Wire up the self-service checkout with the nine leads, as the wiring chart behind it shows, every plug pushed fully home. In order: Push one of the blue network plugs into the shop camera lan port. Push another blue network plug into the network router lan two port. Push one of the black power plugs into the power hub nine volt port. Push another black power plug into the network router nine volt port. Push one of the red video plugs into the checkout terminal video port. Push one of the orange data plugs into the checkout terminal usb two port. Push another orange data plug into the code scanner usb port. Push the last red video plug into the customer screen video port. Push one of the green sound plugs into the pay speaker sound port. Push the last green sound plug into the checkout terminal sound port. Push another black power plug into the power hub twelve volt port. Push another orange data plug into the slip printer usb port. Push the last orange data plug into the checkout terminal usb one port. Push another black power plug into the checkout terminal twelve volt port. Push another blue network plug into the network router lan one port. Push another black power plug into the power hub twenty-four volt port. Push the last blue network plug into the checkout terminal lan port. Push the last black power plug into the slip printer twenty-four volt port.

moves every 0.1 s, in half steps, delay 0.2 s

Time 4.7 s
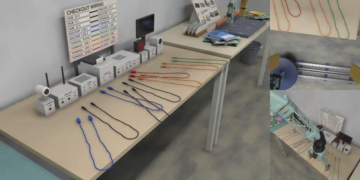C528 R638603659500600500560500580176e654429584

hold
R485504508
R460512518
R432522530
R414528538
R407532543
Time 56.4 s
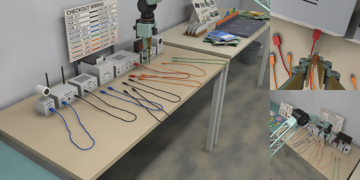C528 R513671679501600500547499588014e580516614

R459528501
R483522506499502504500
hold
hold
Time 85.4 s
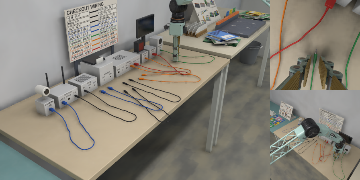C528 R565681715501600499531501595023e610519639

hold
R500500500500500500477
hold
hold
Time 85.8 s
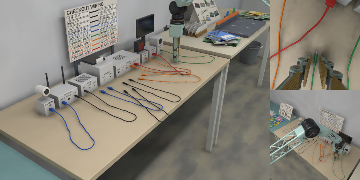C528 R565682715501600499531500595023e609519639

hold
hold
hold
hold
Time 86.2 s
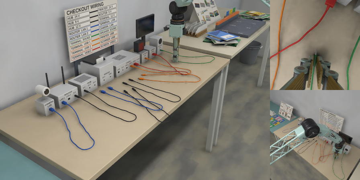C528 R565682715501600499531500595008e609519639

hold
R500472500
R494444497500502500500
R467440483500506500500
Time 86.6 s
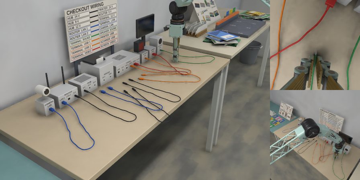C528 R565682715501600499531500595007e609519639

R433462469499512499500
R410486456499514499500
R403494452500516500500
R401502451500516500500
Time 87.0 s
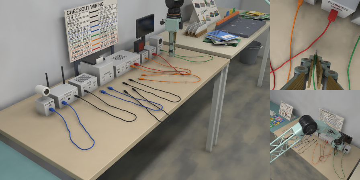C528 R556671710501600499537500593007e607513634

R401502451499516501500
R401502451500516503500
R402502454500516503500
R403504455500516503500
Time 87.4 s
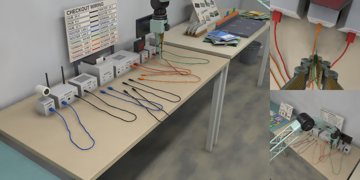C528 R534671700502600499549500587007e594517627

R410510462500514503500
R432522479500508503500
R460530496
R483522504
